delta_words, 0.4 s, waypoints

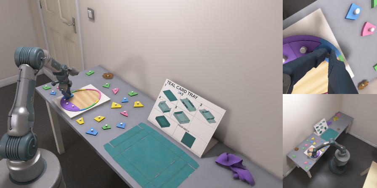R -478 976 1355, 2 96 29, 6 -29 96, 10. Base. Camera 1768, 3 57 82, 100 -5 0

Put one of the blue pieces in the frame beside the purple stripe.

R left 1 tipaway 0 open 15 B500500500
